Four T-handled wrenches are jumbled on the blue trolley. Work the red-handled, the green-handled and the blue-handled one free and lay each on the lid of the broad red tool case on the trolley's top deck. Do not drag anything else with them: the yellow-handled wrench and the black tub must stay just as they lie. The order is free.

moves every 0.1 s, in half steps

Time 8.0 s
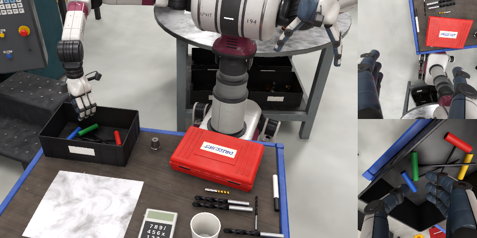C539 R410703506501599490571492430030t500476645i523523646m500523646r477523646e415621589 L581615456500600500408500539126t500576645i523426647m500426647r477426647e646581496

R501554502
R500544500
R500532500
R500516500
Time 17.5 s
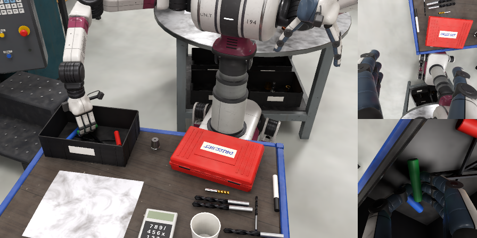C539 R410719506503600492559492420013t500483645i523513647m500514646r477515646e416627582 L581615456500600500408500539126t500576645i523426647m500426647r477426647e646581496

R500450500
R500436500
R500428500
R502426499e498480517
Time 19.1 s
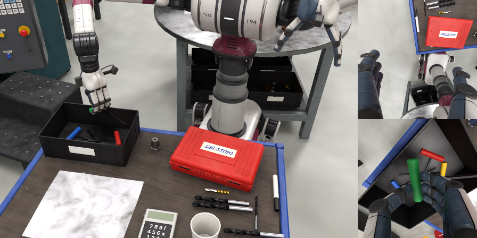C539 R429692502501600494565495425013t500483645i523513647m500514646r477515646e417615583 L581615456500600500408500539126t500576645i523426647m500426647r477426647e646581496

R605496478504484502500e517486451
R605500478504484502500e521486446
R605500478504486502500e524488443
R604500480502486503500
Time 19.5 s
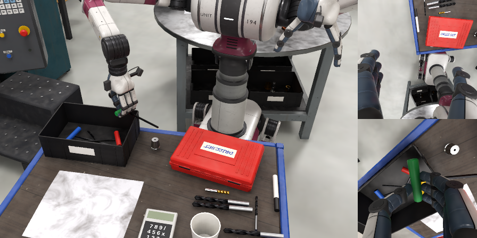C539 R452692497499600497574499432013t500483645i523513647m500514646r477515646e421612571 L581615456500600500408500539126t500576645i523426647m500426647r477426647e645581496

R604498480502484503500
R605498478504484502500e541486432
R605500478504486502500i500492497e546496429
R604502480504486502500
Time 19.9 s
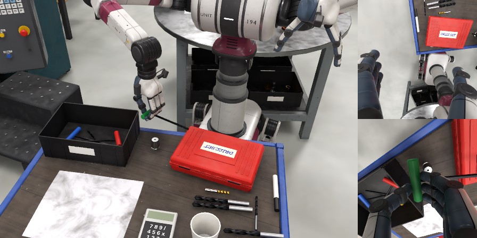C539 R472692494497600499580502440013t500483645i523513647m500514646r477515646e430609556 L581615456500600500408500539126t500576645i523426647m500426647r477426647e645581496

R605500478504484502500
R605502478504484502500e564500429
R604510480504486502500
R595518482503486500500
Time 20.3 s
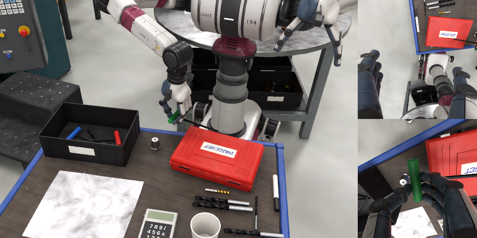C539 R497693489494600502587506451013t500483645i523512647m500514646r477515646e444608541 L581615456500600500408500539126t500576645i523426647m500426647r477426647e646581496

R585522482503486500500
R567534485503488500500e551526458
R548544490503492500500e535538467
R525548496502496499500e518534481
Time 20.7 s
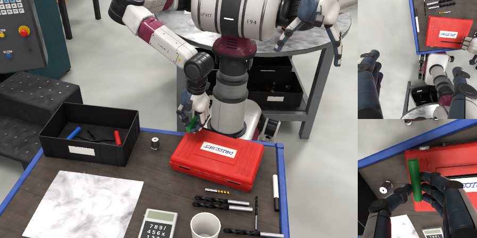C539 R510701486493600505590508457013t500483645i523512647m500514646r477515646e456613531 L581615456500600500408500539126t500576645i523426647m500426647r477426647e646581496

R507546499
R500536500
R498528501
R500516500
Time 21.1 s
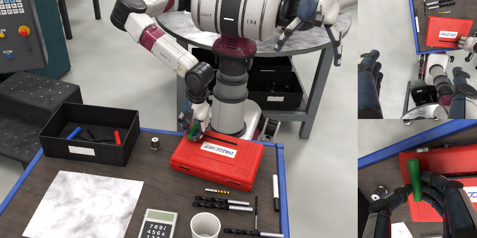C539 R510708486493600505590508458013t500483645i523512647m500514646r477515646e458618529 L581615456500600500408500539126t500576645i523426647m500426647r477426647e646581496

hold
hold
Rt500509497i500494497m500495498r500495499
Rt500503499i500498499m500498499r500498499
Rt500499500i500501500m500501500r500501500
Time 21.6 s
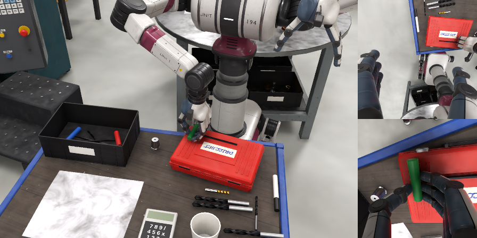C539 R510709486494600504590508458014t500482645i523513647m500514646r477515646e458618529 L581615456500600500408500539126t500576645i523426647m500426647r477426647e645582496

Rt500498500i500502500m500502500r500502500
Rt500497500i500503500m500503500r500504500
Rt500497500i500504500m500504500r500504500
Rt500497500
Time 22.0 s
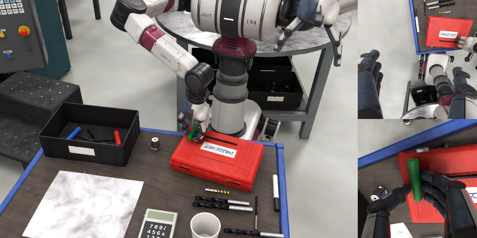C539 R510709486493600504590508458020t500479645i523516647m500517646r477518646e458618529 L581615456500600500408500539126t500576645i523426647m500426647r477426647e645582496

Rt500499500
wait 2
R500498500t500497500i500506500m500504500r500504500
R500486500m500505500
R500468500
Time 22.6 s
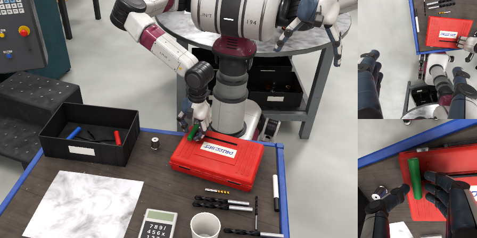C539 R510707486494600504590508458028t500476645i523522647m500522646r477522646e458617529 L581615456500600500408500539126t500576645i523426647m500426647r477426647e645582496

R500456500t500498500
R500454500e496476508
R500470500e495488507
hold
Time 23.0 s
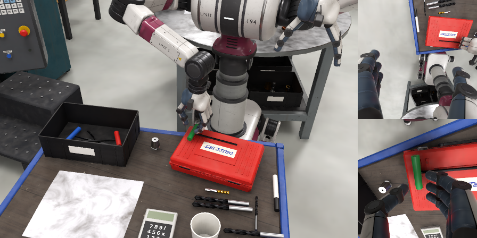C539 R510699486493600504590508458030t500475645i523523647m500523646r477523646e457612531 L581615456500600500408500539126t500576645i523426647m500426647r477426647e646581496

R500500500
hold
R496496501500498500500
R472478507499490498500
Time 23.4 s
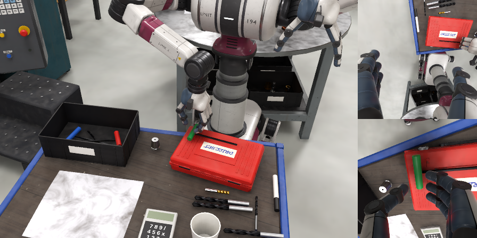C539 R510699486493600504591508458031t500475645i523523647m500523646r477523646e456612531 L581615456500600500408500539126t500576645i523426647m500426647r477426647e646581496

R443462512500484497500
R417466517501476494500e433490550
R401480519501472494500e424504559
R394490520501470494500e425506566
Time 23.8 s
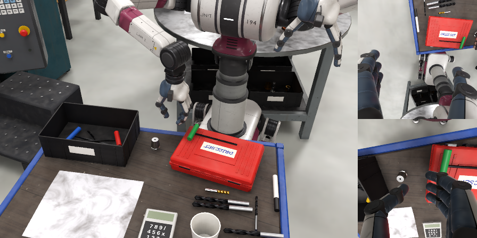C539 R491692490497600503597504476031t500475645i523523647m500523646r477523646e443610542 L581615456500600500408500539126t500576645i523426647m500426647r477426647e646582496

R395494522499468496500e435506566
R393498523499468496500e441510567
R392500521499470496500e446512568
R395504522499470496500e452518565
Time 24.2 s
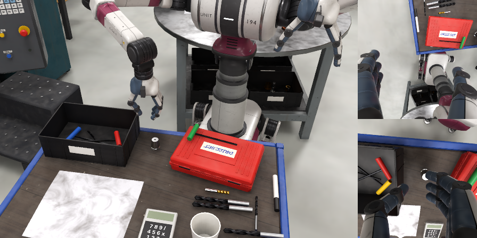C539 R468692494500600502600500500031t500475645i523523647m500523646r477523646e429612557 L581615456500600500408500539126t500576645i523426647m500426647r477426647e646582496

R395504522499470496500e460516562
R395508522499468496500e464520561
R399518521498470497500e471522553
R420538517499478498500e480526536
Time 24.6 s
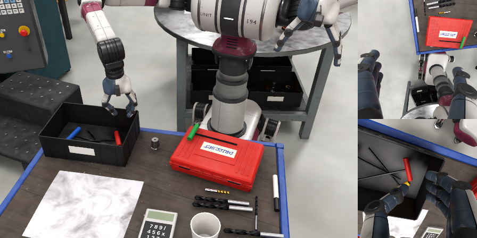C539 R446695499504600501598496522031t500475645i523523647m500523646r477523646e421616571 L581615456500600500408500539126t500576645i523426647m500426647r477426647e646581496

R445554510500486500500
R472564504500492500500
R491566502
R500558500
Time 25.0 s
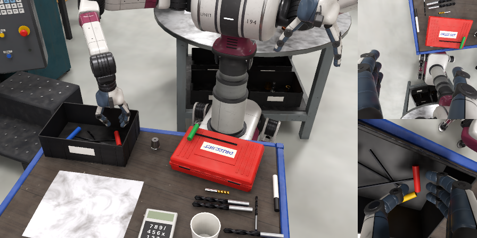C539 R441708500504600501596495527031t500475645i523523647m500523646r477523646e419622572 L581615456500600500408500539126t500576645i523426647m500426647r477426647e646581496

R500546500
R500528500
hold
hold
hold
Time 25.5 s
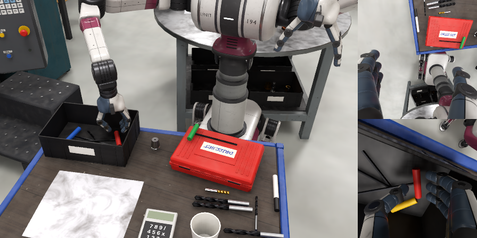C539 R441713500504600501596496527031t500475645i523523647m500523646r477523646e420624570 L581615456500600500408500539126t500576645i523426647m500426647r477426647e646581496

R500516500t500502499i500499499e498514501
R500534500t500506498i500497499m500498499r500498500
R500538500t500502500i500499500m500499500r500500501
R500532500t500505499i500497500m500497500r500498500
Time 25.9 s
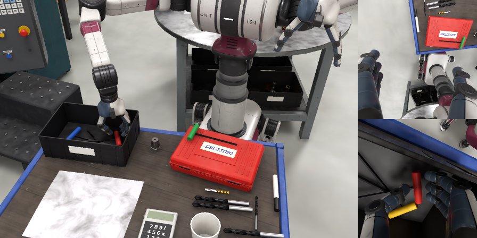C539 R441719500504600501596496527026t500478644i523522646m500522646r477522646e420627569 L581615456500600500408500539126t500576645i523426647m500426647r477426647e646581496

R501526502t500509497i500495499m500495499r500496499
R500520500t500501500i500499500m500500501r500499500
R500512500t500497501m500500501r500499500
Rt500495502m500501501
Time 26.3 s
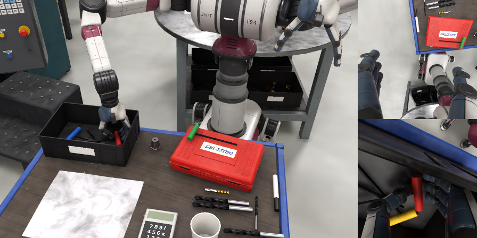C539 R441723500504600501596496526022t500482643i523519646m500521647r477521646e420629568 L581615456500600500408500539126t500576645i523426647m500426647r477426647e646581496

hold
Rt500501501i500497500m500495499r500497500
Rt500503501i500496501m500494500r500490501
Rr500494501
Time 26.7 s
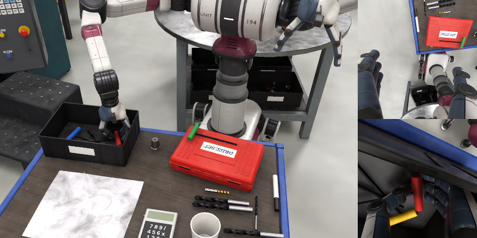C539 R441723500504600501596496526019t500481644i523518646m500518647r477518647e420629568 L581615456500600500408500539126t500576645i523426647m500426647r477426647e646581496

Rt500504500i500495500m500495500r500495500
Rt500505500i500494500m500495500r500500499
Rt500502499i500498499m500498499r500497499
Rt500507497i500497498m500497498r500494498
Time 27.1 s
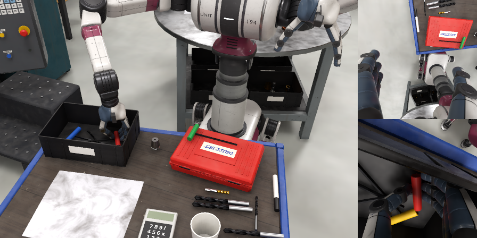C539 R441723500504600501596496526015t500482645i523515647m500514647r477514647e420629568 L581615456500600500408500539126t500576645i523426647m500426647r477426647e646581496

Rt500512495i500495497m500495497r500492498
Rt500513495i500494498m500494498
Ri500494498
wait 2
R500498500
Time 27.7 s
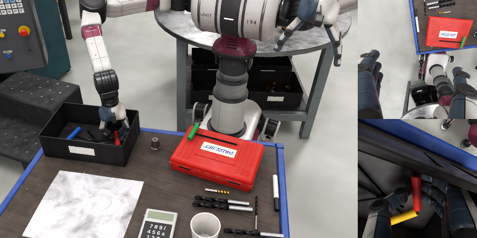C539 R441723500504600501596496527013t500483644i523515646m500514646r477513647e420629568 L581615456500600500408500539126t500576645i523426647m500426647r477426647e646581496

R500492500
R500480500
R500466500
R500446500e496480514
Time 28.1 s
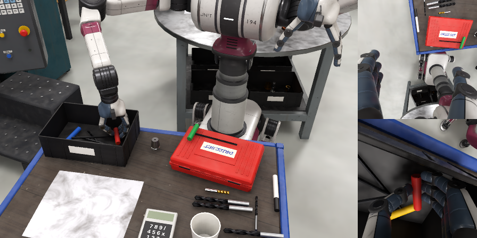C539 R441717500504600501596496527013t500483644i523515646m500514646r477513647e420627569 L581615456500600500408500539126t500576645i523426647m500426647r477426647e646581496

R500432500e496476514
R500424500e495472517
R499422498
R500428500
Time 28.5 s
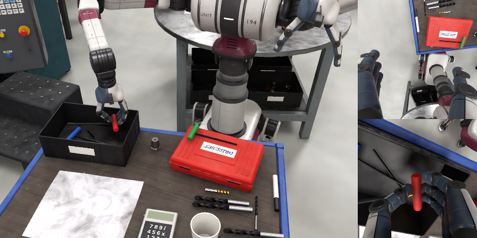C539 R441701500504600501596496526013t500483644i523515646m500514646r477513647e419621573 L581615456500600500408500539126t500576645i523426647m500426647r477426647e646581496

R500438500
R500464500
hold
R500500500r500492497
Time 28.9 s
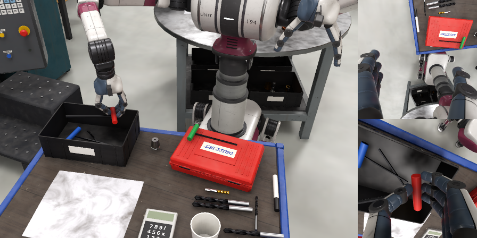C539 R441695500504600501596496526013t500483644i523515646m500514646r477513647e419617574 L581615456500600500408500539126t500576645i523426647m500426647r477426647e646581496

hold
R506498498
R528490491500502500500
R554482481499504498500
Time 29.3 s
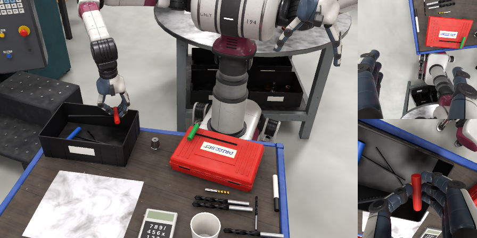C539 R445693499504600501597496526013t500483644i523515646m500514646r477513647e420617573 L581615456500600500408500539126t500576645i523426647m500426647r477426647e646581496

R577484472499510498500e519490460
R592490468498514497500e523496451
R599496468499516496500e528494448
R599496468499516496500e532494444
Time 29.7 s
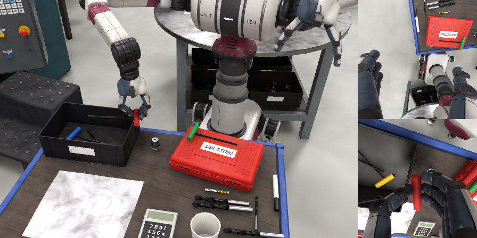C539 R465691492506600499599494515013t500483644i523515646m500514646r477513647e425615563 L581615456500600500408500539126t500576645i523426647m500426647r477426647e645581496

R599498468499514496500
R599500468496514495500
R598500466496516495500e544498443
R598500466498516494500e547504443
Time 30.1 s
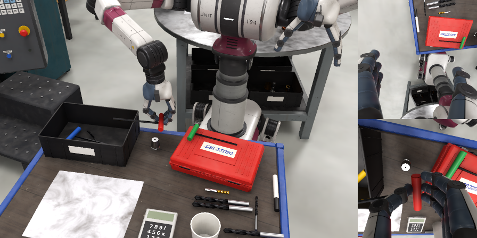C539 R486691485509600497600491504013t500483644i523515646m500514646r477513647e434613550 L581615456500600500408500539126t500576645i523426647m500426647r477426647e645581496

R598500466498516494500e551502445
R598498466498516494500e555500447
R599500468498514494500e559498449
R599500468498514494500e563504448
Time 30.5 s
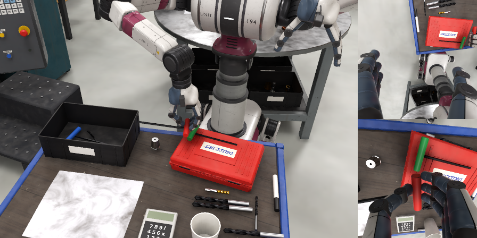C539 R508692478512599495599487493013t500483644i523515646m500514646r477513647e446613538 L581615456500600500408500539126t500576645i523426647m500426647r477426647e646581496

R599500468499516496500e566508451
R599500468499516496500
R598500466498516494500
R598502466498516494500
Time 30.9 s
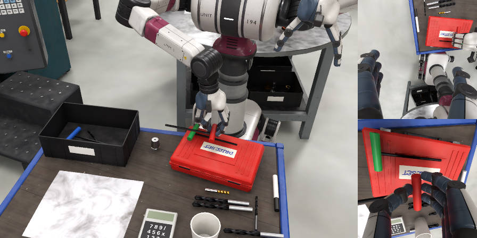C539 R529692471515599494597484481013t500483644i523515646m500514646r477513647e462614528 L581615456500600500408500539126t500576645i523426647m500426647r477426647e645581496

R597506467498514494500e577516465
R595510469498514494500e575524469
R589514471498516494500
R580520473498514494500
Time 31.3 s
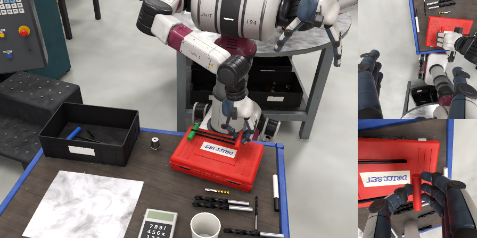C539 R547694465518598492594481471013t500483644i523515646m500514646r477513647e479618521 L581615456500600500408500539126t500576645i523426647m500426647r477426647e645581496

R562534479499510496500
R543544484499508498500
R521548491499504498500
R505544496e506532498
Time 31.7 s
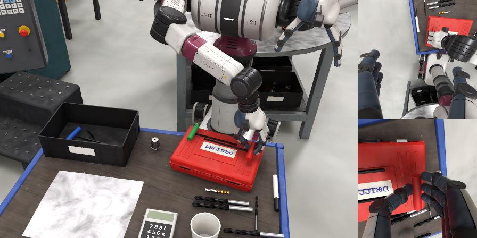C539 R558704461519598491592479466013t500483644i523515646m500514646r477513647e490624519 L581615456500600500408500539126t500576645i523426647m500426647r477426647e645581496

R500536500
R500528500
R500516500
hold
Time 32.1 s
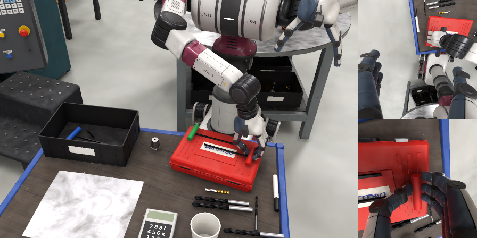C539 R558708461519598491592478466013t500484644i523515646m500514646r477513647e490629518 L581615456500600500408500539126t500576645i523426647m500426647r477426647e646581496

Rt500511496i500495499r500491496
hold
Rt500508497i500496499m500496499r500493497
Rt500503499i500498499m500499499r500498499
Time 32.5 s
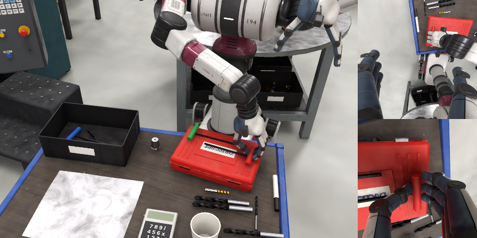C539 R558708461519598491592478466013t500484644i523516647m500514647r477512646e490628518 L581615456500600500408500539126t500576645i523426647m500426647r477426647e646581496

Rt500499500i500500499m500501500r500501500
Rt500498500i500502499m500502500r500502500
Rt500496500i500503500m500503500r500503500
Rt500495500i500504500m500504500r500504500
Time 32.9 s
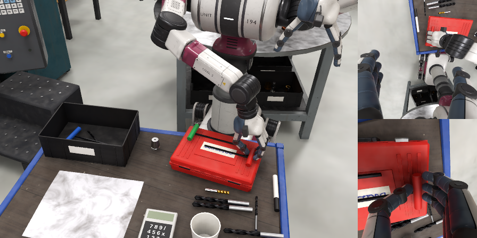C539 R558708461519598491592478466016t500483644i523518646m500517647r477515647e490629518 L581615456500600500408500539126t500576645i523426647m500426647r477426647e646581496

Ri500503500m500503500r500503500
Rt500495501
R499498498t500492501i500503500m500504500r500506500
R499486498t500490502i500503500m500504500r500506500
R500470500t500490501i500503500m500504500
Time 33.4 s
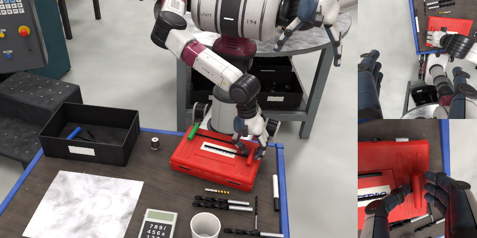C539 R558707461519598491592478466027t500476644i523522646m500521647r477521647e490628518 L581615456500600500408500539126t500576645i523426647m500426647r477426647e646581496

R500456500t500497501
R500452500t500501500
R500468500t500503500
R500488500
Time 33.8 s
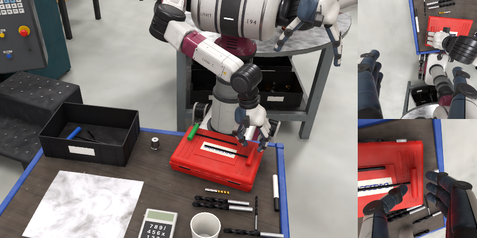C539 R558699461519598490592478466032t500473645i523523646m500523647r477523647e489622519 L581615456500600500408500539126t500576645i523426647m500426647r477426647e646581496

hold
hold
R471482508e468490505
R441464516e439472513
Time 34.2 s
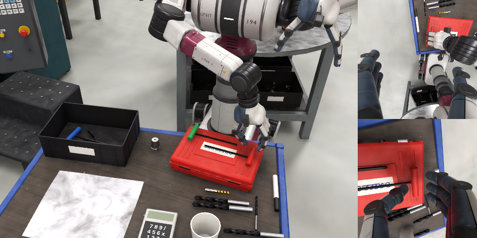C539 R556697462519598491592479466031t500475645i523523646m500524647r477524647e487621519 L582615456500600500408500539126t500576645i523426647m500426647r477426647e645581496

R416466523501500502500e424468519
R405480528504502505500e419476526
R399492531504502505500e417482530
R397496530504500505500e419486533
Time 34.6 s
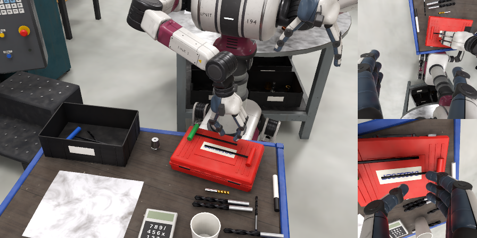C539 R536692467517598491592481465031t500475645i523523646m500524647r477524647e469615525 L581615456500600500408500539126t500576645i523426647m500426647r477426647e646581496

R394498530504500505500e423486538
R395500529505502506500e428488541
R398500529e431490544
R397502530504500505500e433496545
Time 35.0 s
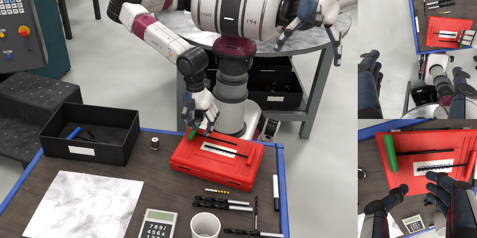C539 R514691474514599493592484464031t500475645i523523646m500524647r477524647e453613533 L581615456500600500408500539126t500576645i523426647m500426647r477426647e646581496

R395500529505500506500e439498545
R397500530505500506500e443494550
R398498529502502506500e445494553
R398500529502502506500e448500554
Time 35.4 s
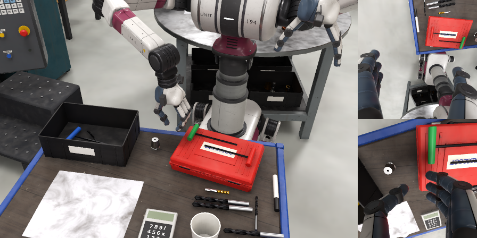C539 R491691480510599494592488463031t500475645i523523646m500524647r477524647e439612545 L581615456500600500408500539126t500576645i523426647m500426647r477426647e646581496

R398502529504500505500e452502553
R397502527504500505500e457504552
R398500529505502506500e461504551
R398498529502502506500
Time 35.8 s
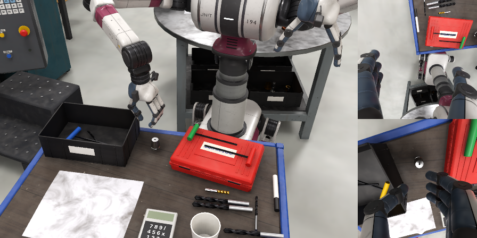C539 R471692485507600496592492463031t500475645i523523646m500524647r477524647e429613556 L581615456500600500408500539126t500576645i523426647m500426647r477426647e646581496

R397500530502502506500
R395500529502500506500
R397500527504500505500e475510545
R398500529504502505500e476512547
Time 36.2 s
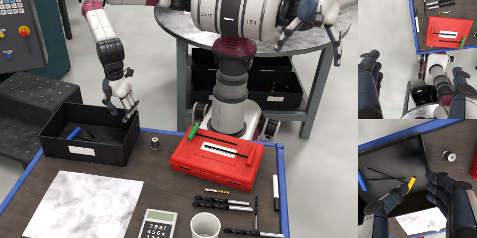C539 R446691492504600498592496462031t500475645i523523646m500524647r477524647e423613568 L581615456500600500408500539126t500576645i523426647m500426647r477426647e646581496

R398500529503502508500e481508540
R398500529e484504538
R398502529502500506500e486508534
R398506529502502506500e488510530
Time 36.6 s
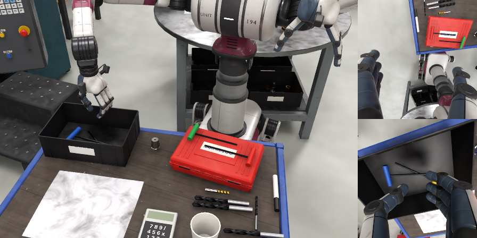C539 R427691498501600499592499461031t500475645i523523646m500524647r477524647e419615576 L581615456500600500408500539126t500576645i523426647m500426647r477426647e646581496

R398510529502502506500e490512523
R403516525502502506500e492514516
R423536522
R447556516
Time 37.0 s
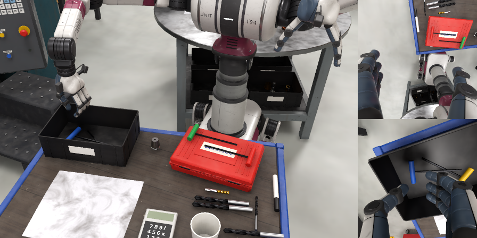C539 R404696504497600501592503460031t500475645i523523646m500524647r477524647e417619580 L581615456500600500408500539126t500576645i523426647m500426647r477426647e646582496

R472564507501500502500
R493566501
R500558500
R500548500
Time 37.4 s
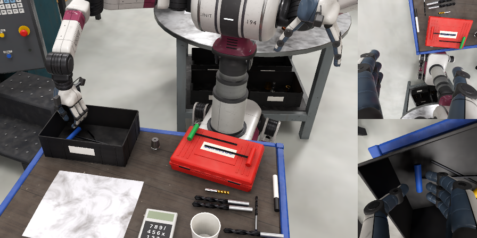C539 R400710505497600502592504460031t500475645i523523646m500524647r477524647e417624577 L581615456500600500408500539126t500576645i523426647m500426647r477426647e645582496

R500528500
hold
hold
hold
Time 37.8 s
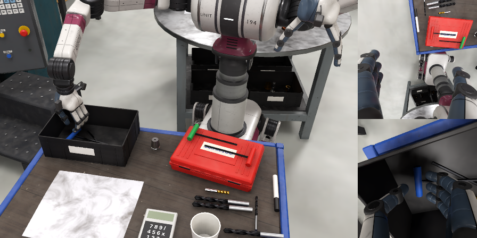C539 R400713505496600502592504460031t500475645i523523646m500524647r477524647e417625576 L581615456500600500408500539126t500576645i523426647m500426647r477426647e645582496

R500518500t500503500i500497500m500497500r500497500e500514500
R501534502t500504499i500499500m500498499r500498499
R498538501t500508498i500496499m500495499r500495499
R500532500t500512496i500494498m500493498r500493498
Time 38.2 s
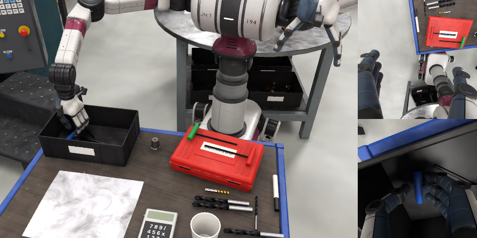C539 R400720505497600502592504460023t500480644i523521646m500520646r477520646e418628575 L581615456500600500408500539126t500576645i523426647m500426647r477426647e646581496

R501526502t500500501i500499500m500499500r500499500
R500520500
R500512500t500494502m500503501r500503501
Ri500501501
